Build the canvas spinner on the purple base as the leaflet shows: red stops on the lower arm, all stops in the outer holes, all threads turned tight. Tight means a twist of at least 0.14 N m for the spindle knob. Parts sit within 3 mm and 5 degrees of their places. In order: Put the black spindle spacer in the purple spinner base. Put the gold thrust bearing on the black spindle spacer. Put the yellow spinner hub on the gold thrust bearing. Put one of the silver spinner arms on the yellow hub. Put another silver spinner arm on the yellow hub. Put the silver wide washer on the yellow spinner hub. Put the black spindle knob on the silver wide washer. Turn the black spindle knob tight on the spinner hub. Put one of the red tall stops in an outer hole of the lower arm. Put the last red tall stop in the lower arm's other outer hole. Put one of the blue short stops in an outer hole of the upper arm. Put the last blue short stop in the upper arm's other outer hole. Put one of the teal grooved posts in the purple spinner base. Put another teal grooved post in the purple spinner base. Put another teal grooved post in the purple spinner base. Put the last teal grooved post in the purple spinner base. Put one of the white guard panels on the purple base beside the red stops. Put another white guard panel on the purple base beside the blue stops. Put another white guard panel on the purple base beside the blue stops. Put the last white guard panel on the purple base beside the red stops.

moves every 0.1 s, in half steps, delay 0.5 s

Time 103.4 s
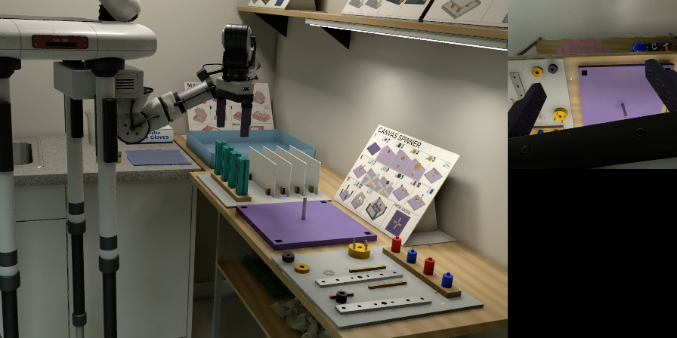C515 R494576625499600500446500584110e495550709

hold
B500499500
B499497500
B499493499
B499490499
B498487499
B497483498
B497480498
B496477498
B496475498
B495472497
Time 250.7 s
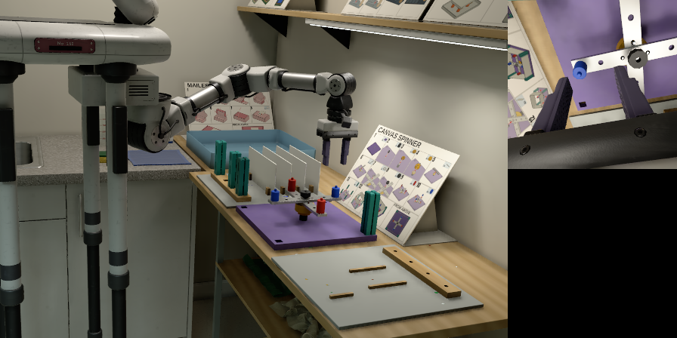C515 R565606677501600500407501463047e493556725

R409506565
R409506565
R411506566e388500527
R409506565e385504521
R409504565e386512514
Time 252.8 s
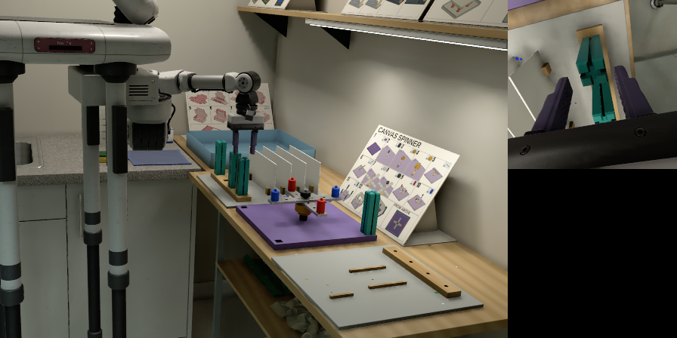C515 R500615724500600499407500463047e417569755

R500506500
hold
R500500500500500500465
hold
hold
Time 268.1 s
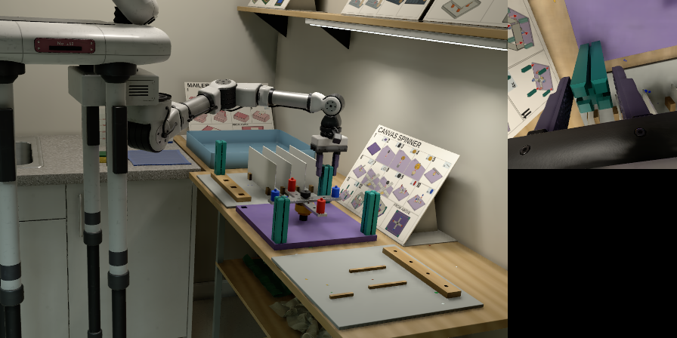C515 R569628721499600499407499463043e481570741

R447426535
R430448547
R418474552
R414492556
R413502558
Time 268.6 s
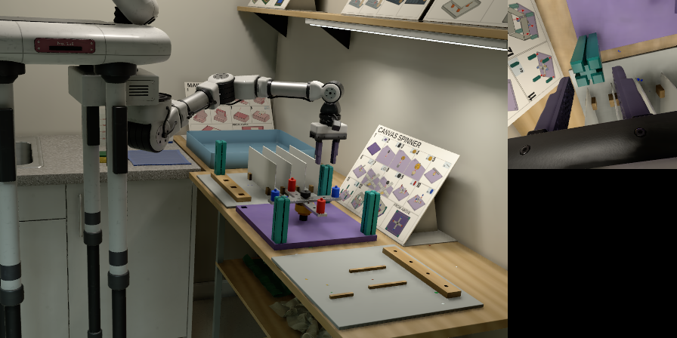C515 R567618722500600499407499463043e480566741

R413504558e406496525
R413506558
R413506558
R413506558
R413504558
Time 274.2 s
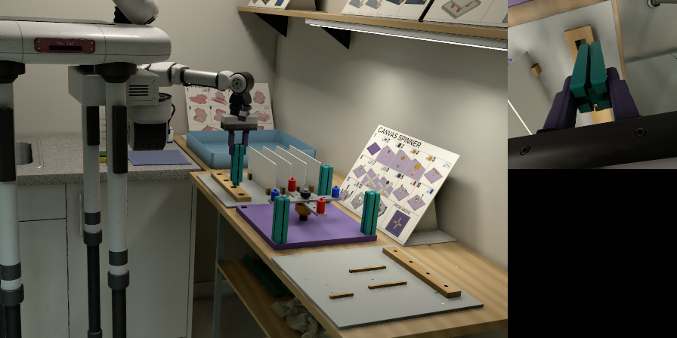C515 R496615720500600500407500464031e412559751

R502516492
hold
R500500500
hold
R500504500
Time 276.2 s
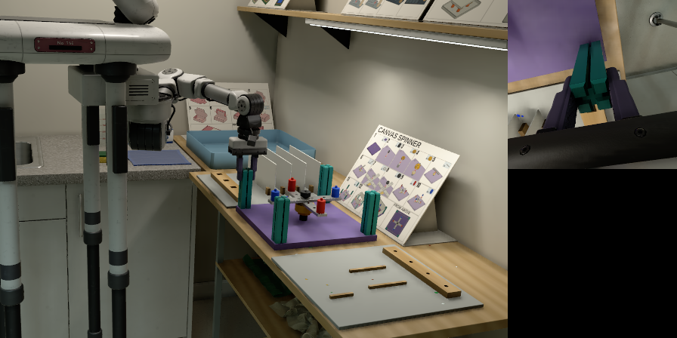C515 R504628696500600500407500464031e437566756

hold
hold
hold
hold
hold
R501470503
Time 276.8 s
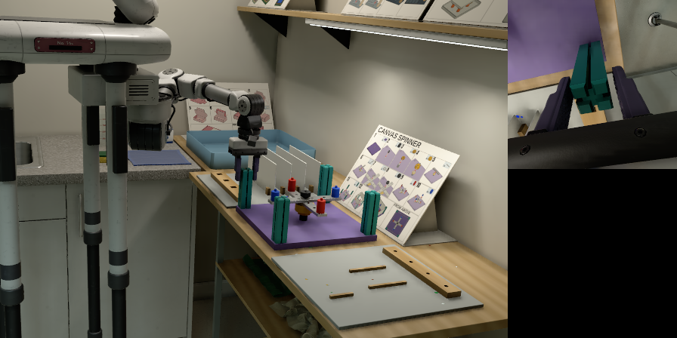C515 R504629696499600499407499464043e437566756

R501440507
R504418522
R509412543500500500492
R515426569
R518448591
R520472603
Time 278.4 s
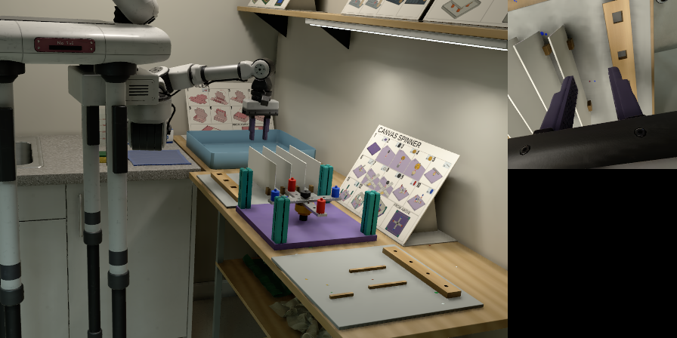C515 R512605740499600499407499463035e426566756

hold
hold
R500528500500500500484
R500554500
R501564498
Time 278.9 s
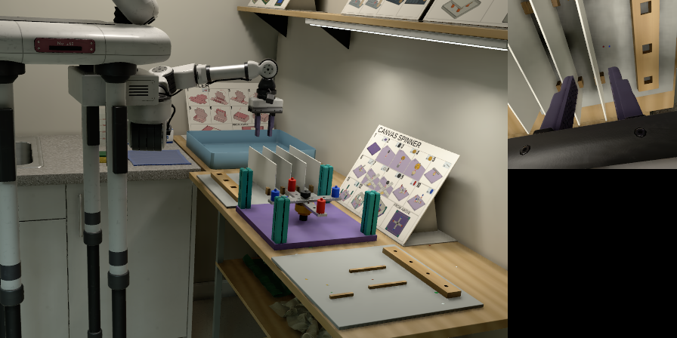C515 R516608762500600499407499463035e428565755

R498560499
R498554499
R500546500
R500542500
R500540500
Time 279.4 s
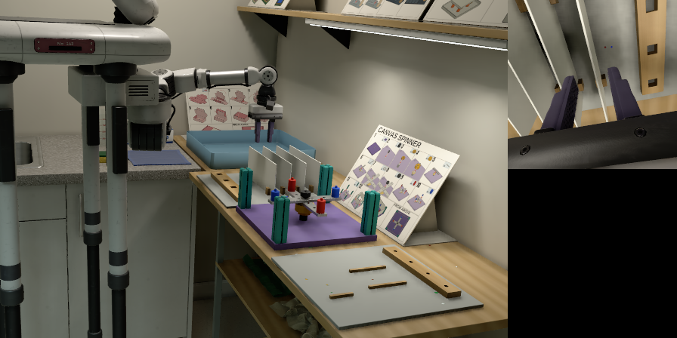C515 R516613762500600499407499463034e428568756

R500528500
R500514500
hold
R500502500
R500500500500500500480
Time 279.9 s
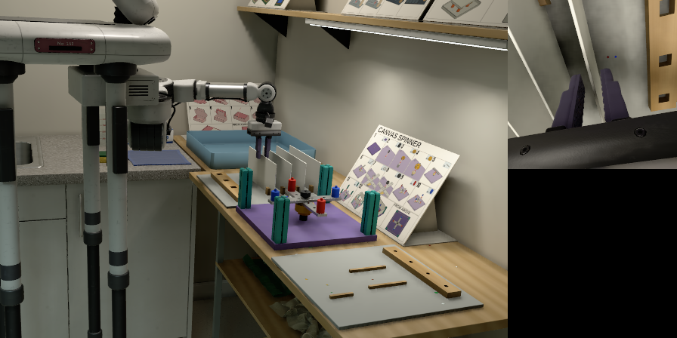C515 R516627762500600499407499463019e427575758

hold
hold
hold
hold
hold
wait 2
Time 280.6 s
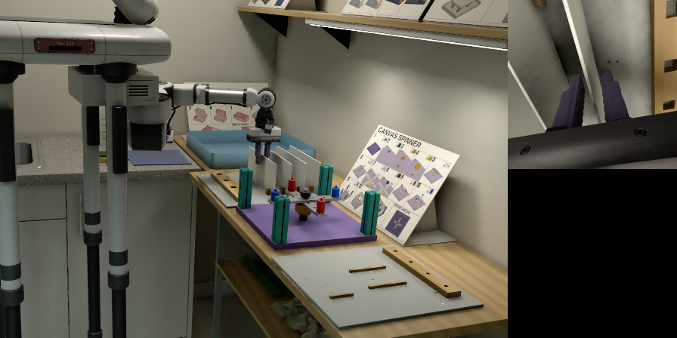C515 R516632762500600499407499463019e427577758

R500490500
R500480500
R500466500
R500454500500498500500
R504434493500486500500
R507420483500474500500
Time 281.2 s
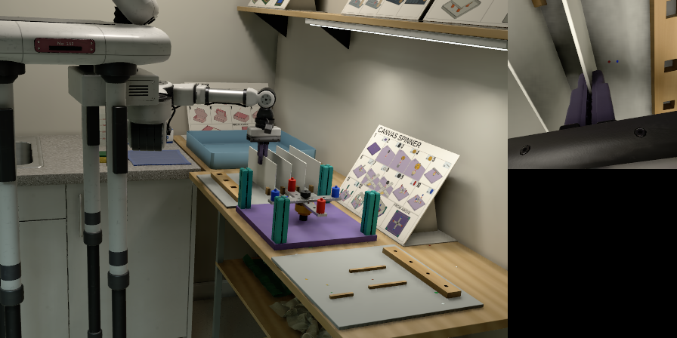C515 R516632762500600499407499463002e427577758

R512420464500466500500
R520430445502464501500
R530450426502464501500
R535466412500464500500
R535480403499466502500
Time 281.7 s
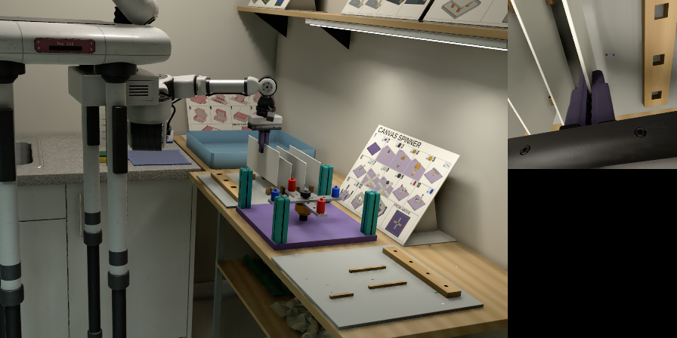C515 R517619761500600499410499457002e428571757

R537484400499466502500
R540486399500466500500
R540486399500468500500e563494488
R538486398500468500500e567500488
R537486400500466500500e568490479
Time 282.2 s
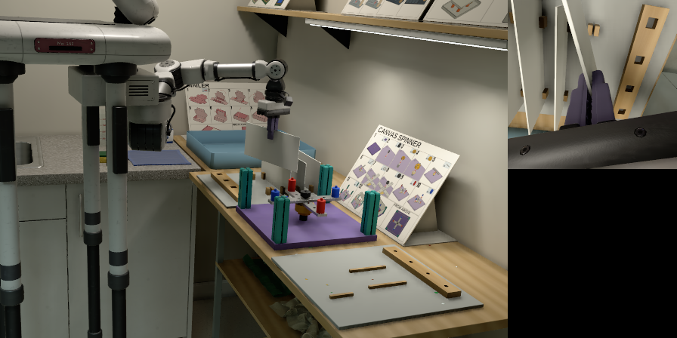C515 R524605743499600500429499429002e435559754

R537486400500466500500e573498477
R539486401500466500500e576498472
R540486399500466500500e579500467
R538484398500466500500e581502462
R538484398500468500500
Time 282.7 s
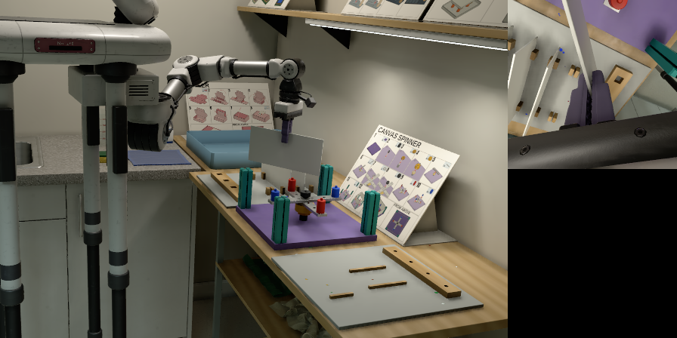C515 R534601715498600500454499411002e451554749

R539486401500468500500
R539486401498466499500e575500444
R539484401498466499500e574508442
R540486399500466500500e568494432
R538486398500466500500e563486424
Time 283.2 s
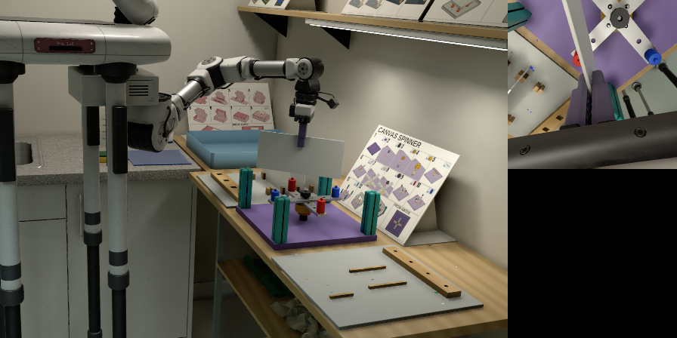C515 R544598691497600500481499402002e472553741

R537484400500468500500e563502424
R535488408500470500500e557510426
R525506436500476500500e538510450
R512520465500486500500
R504516488500494500500
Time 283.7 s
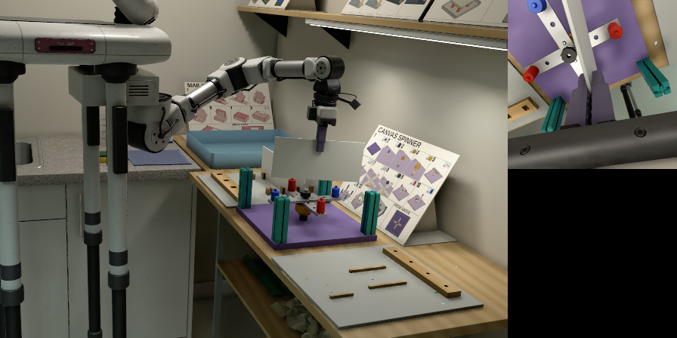C515 R555593661496600499516500401002e492551724

hold
hold
hold
R499508502
R499518502
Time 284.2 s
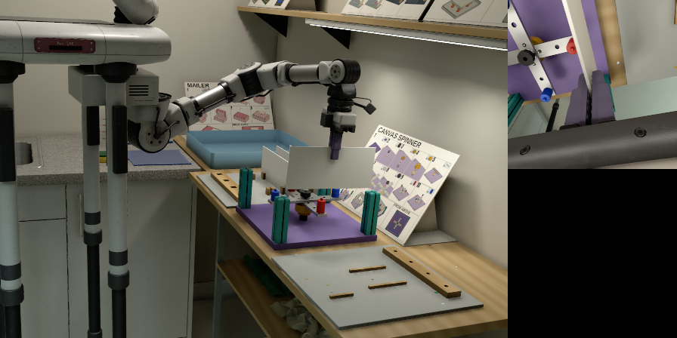C515 R562594643496600499536500407002e504553709

R500520500
R500518500
R502512501
R505506503499500497500
R504506502
R498510499502500496500
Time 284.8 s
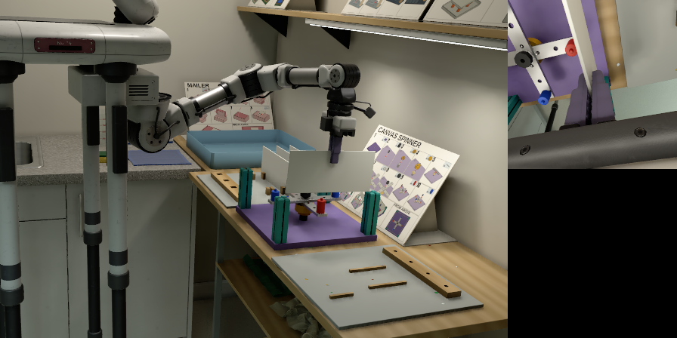C515 R562597643496600499536500407002e504554709

R496518498502500496500
R495526497502500496500
R496542500
R499558502
R500574500
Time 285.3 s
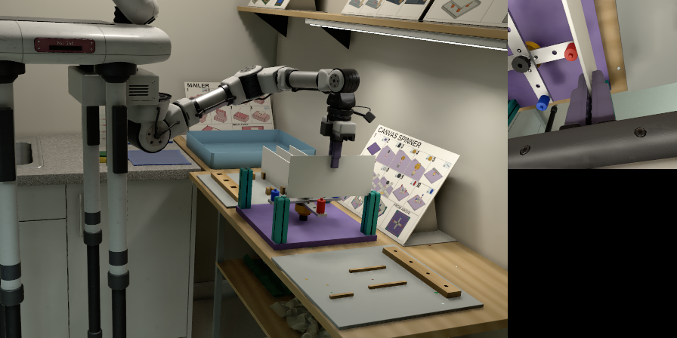C515 R563600644497600498536499407002e504555710

R501582498
R500578500
R500568500
R500546500
R498526499
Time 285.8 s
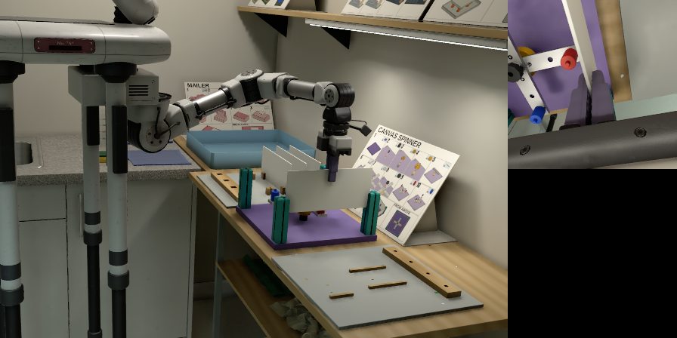C515 R562611643499600500536500407002e505558712

R498510499
hold
hold
R500502500500500500518
hold
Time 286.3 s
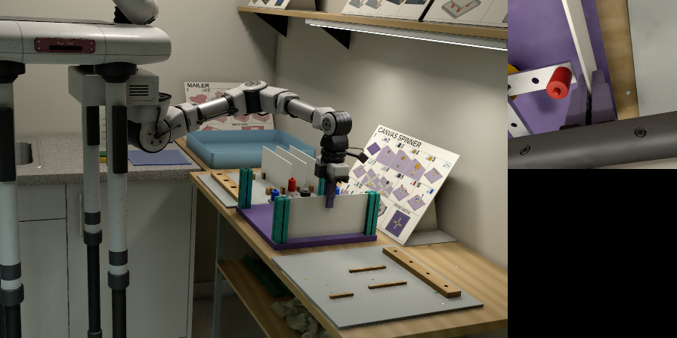C515 R562629643499600500537500407002e507567714

hold
hold
hold
hold
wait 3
R502472501500506500500
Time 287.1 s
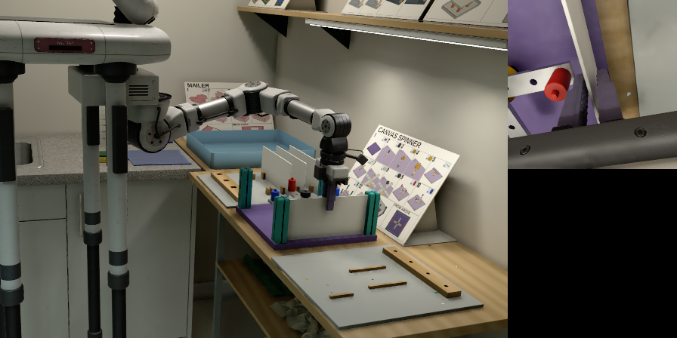C515 R562630643499600500537500407012e507567714

R501442503500512500500
R497418510500524500500
R493408521500532500500
R490416540500536500500
R485432558500538500516
R479454577500536500500
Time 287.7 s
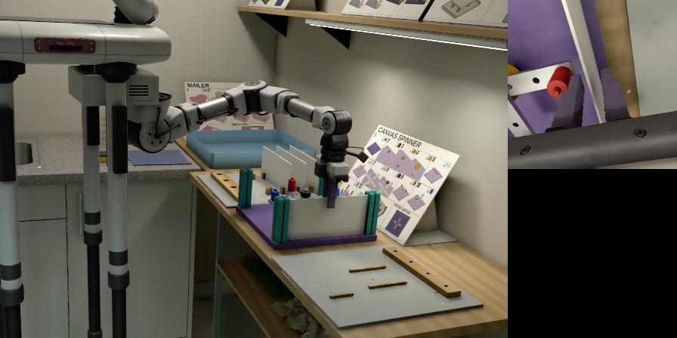C515 R562626643499600500534500406020e507566714

R476472592500536500500e454510562
R474488600499534502500e450518564
R474500604499532502500e443518565
R473504606500532500500e440520561
R472504605502532501500
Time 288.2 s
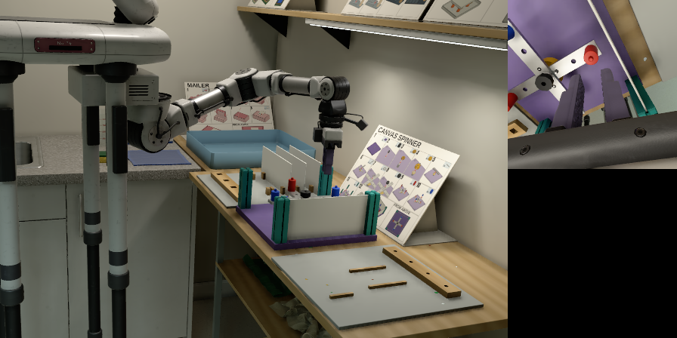C515 R559605653500600500503500400020e500558718

R473502603502530501500
R474504604500530500500
R472504605500532500500e428496539
R472502605500532500500e429490532
R472500605502532501500
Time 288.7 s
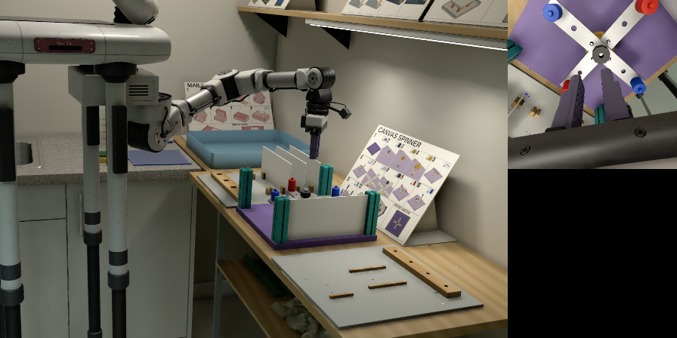C515 R552603681500600499472499404020e486562736

R474504604502532501500
R473504606500532500500e438494519
R473502606500530500500e440490516
R472502605500530500500e450502514
R473504603500532500500e459516514
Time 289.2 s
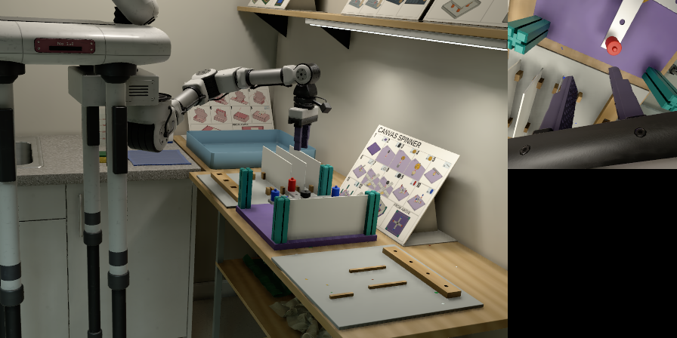C515 R544603709500600499446499416036e467564748

R474504604502532501500e460502508
R474502604502532501500e462488503
R473502603501532498500e469494504
R474504597501530498500e477508506
R482516568500522500500
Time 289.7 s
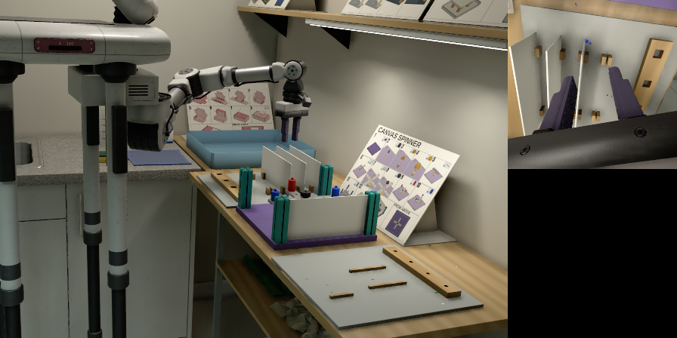C515 R537604735500600499426499433036e452565753

R491526534502514501500
R499520511
R499506502
R500500500500500500500
hold
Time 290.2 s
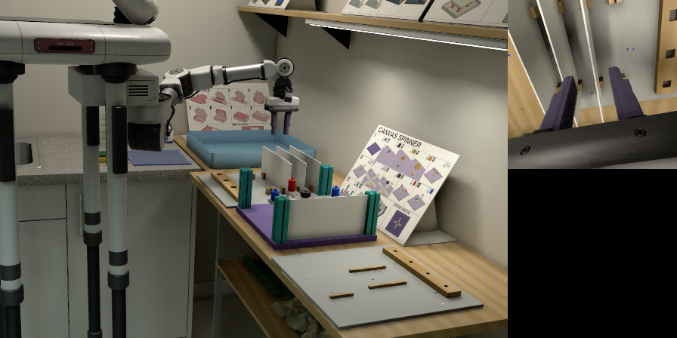C515 R529605765501600498409500459036e443566755

R501504498500500500484
R501526498
R500548500
R502560501
R502562501
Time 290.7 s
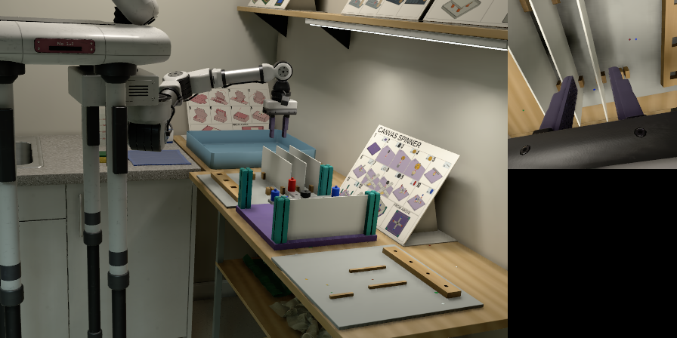C515 R529609767500600499407500463036e442568756

R500554500
R498546499
R500542500
R500540500
R500528500
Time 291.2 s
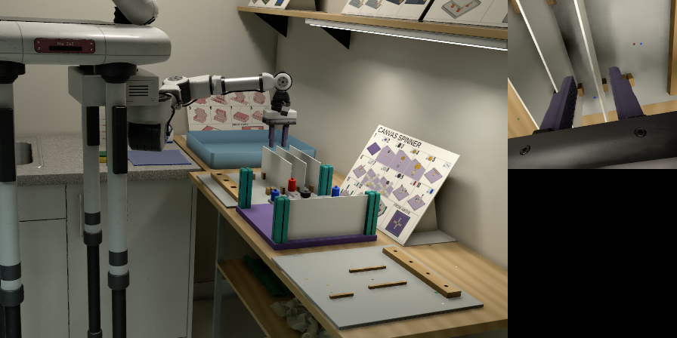C515 R529619767500600499407500463032e441572757

R500514500
R500506500
hold
hold
R500498500500500500480
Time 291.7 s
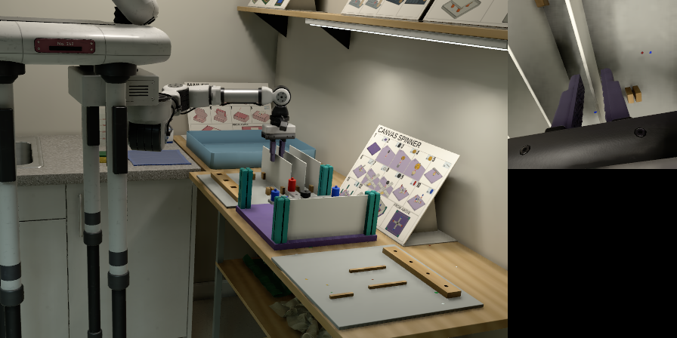C515 R529631767500600499407500463020e440579758

hold
hold
hold
hold
hold
hold
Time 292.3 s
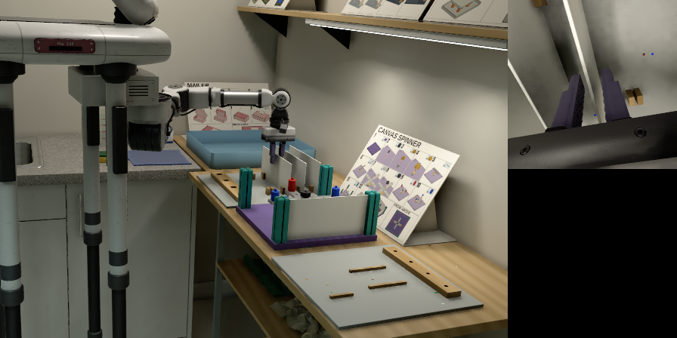C515 R529632767500600499407500463020e440580758

hold
R500490500
R500480500
R500466500
R501454498
R507434490
R514418478
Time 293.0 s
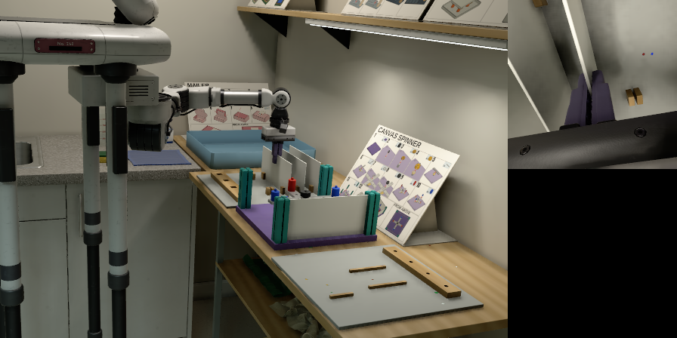C515 R529632767500600499407500463002e440579758

R529422454502500501500
R544438433
R555456418
R557468413
R559472409500500500500
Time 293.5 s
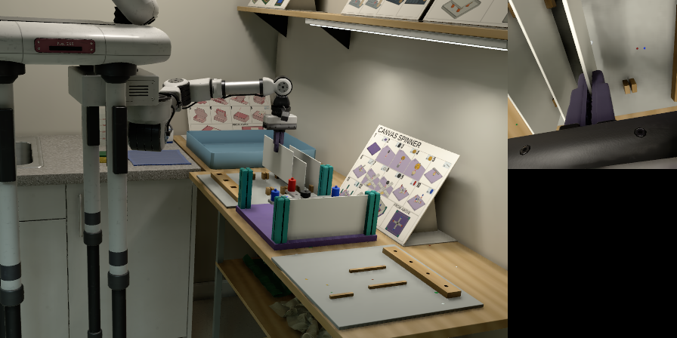C515 R530619766500600499407500463002e441574757

R558472411
R558472411
R558472411502500501500
R560472412
R559472409
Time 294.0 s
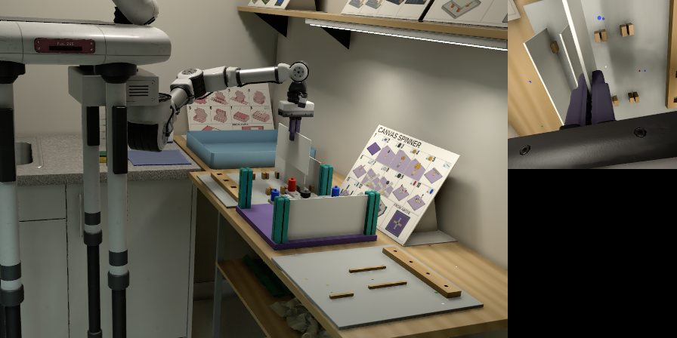C515 R543605746499600500407499463002e454565753

R558472411
R558472411
R558474411
R558474411
R557476413503500499500
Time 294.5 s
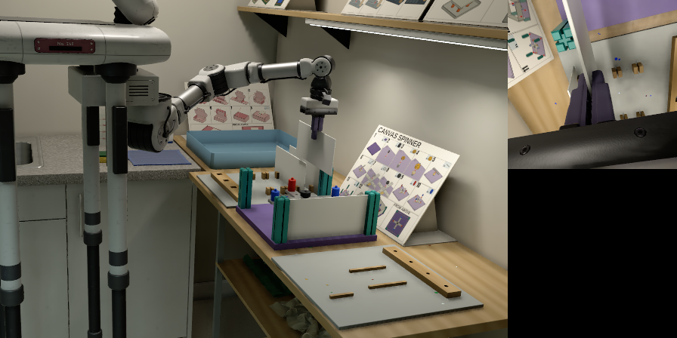C515 R558599724498600501407499463002e473559743

R554486420
R535510446
R517530477
R504526497
hold
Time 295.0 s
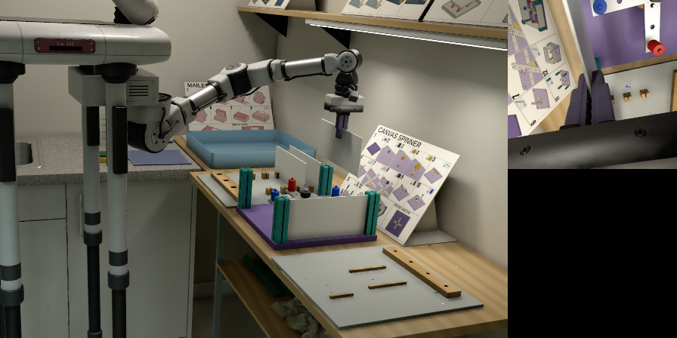C515 R575591698498600501407499463002e492556726

hold
hold
R500510500
R498520499
R498522499
